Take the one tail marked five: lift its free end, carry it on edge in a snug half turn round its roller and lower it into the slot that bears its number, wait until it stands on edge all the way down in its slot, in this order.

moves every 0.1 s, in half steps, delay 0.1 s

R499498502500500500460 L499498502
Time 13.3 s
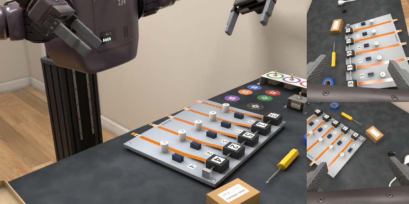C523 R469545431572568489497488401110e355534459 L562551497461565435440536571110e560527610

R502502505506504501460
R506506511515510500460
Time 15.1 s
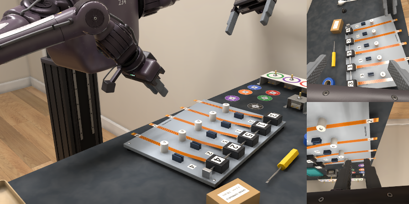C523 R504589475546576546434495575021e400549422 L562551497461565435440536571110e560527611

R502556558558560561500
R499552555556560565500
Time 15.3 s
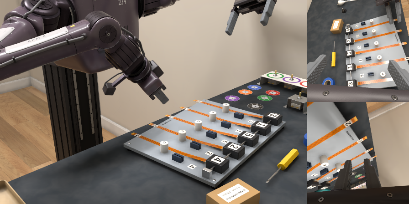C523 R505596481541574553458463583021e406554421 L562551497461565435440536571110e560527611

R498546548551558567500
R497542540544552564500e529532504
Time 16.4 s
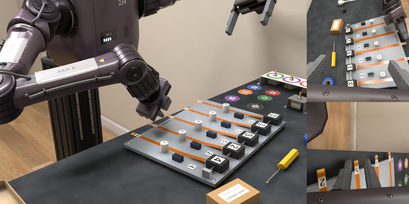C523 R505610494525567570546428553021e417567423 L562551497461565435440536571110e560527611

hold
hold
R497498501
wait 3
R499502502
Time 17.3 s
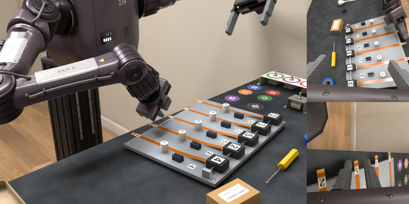C523 R505611494525567570546428553021e417567423 L562551497461565435440536571110e560527611

R508514510
R508516512
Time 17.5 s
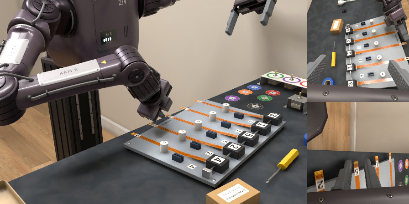C523 R506611495525567570546428553021e418568423 L562551497461565435440536571110e560527611

R508516512
R507510510500500500500
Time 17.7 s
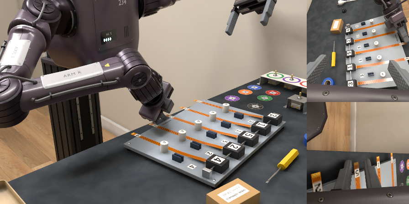C523 R507614496524567570546428553021e419570424 L562551497461565435440536571110e560527611

R504506506
hold
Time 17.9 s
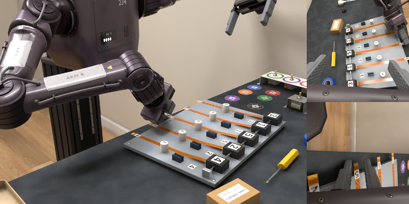C523 R508615497524567570546428553021e420571424 L562551497461565435440536571110e560527611

hold
R498498499500500500479
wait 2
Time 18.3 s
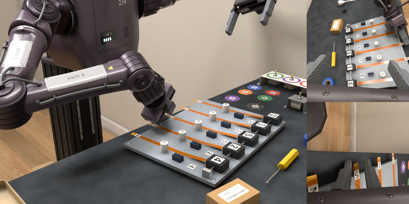C523 R508615497524567570546428553021e421571424 L562551497461565435440536571110e560527611

R499498502
hold
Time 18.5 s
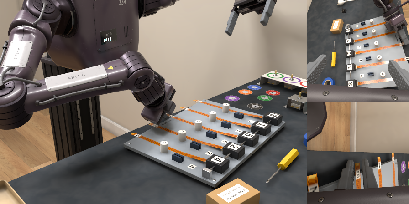C523 R508615497524567570546429553006e421571424 L562551497461565435440536571110e560527611

hold
hold
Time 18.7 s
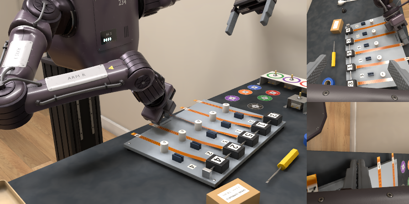C523 R508615497524567570546428553001e421571424 L562551497461565435440536571110e560527611

hold
R496496498496494505500
R495492496491486509500
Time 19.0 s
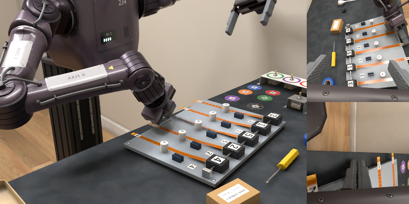C523 R508615497524568570546429553001e421571424 L562551497461565435440536571110e560527611

R494490495483472514500e582466493
R493488490476460520500e613430492
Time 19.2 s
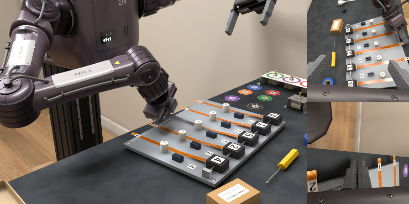C523 R508614497516571568545433559001e425570424 L562551497461565435440536571110e560527611

R492490488469452521500e627404500
R491492485466450517500e625390515
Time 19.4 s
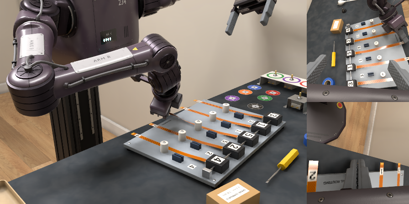C523 R507613495499578562539443573001e437563423 L562551497461565435440536571110e560527611

R491494485465448515500e616388535
R492496483466446511500e607390550
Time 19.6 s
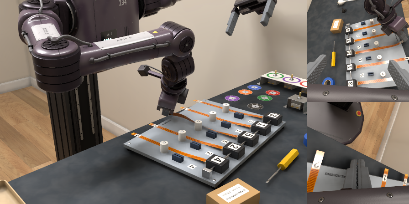C523 R507613494486584553530452583001e450551424 L563551497461565435440536571110e560527611

R492498483469446506500e590388563
R493498481471444502500e575394571
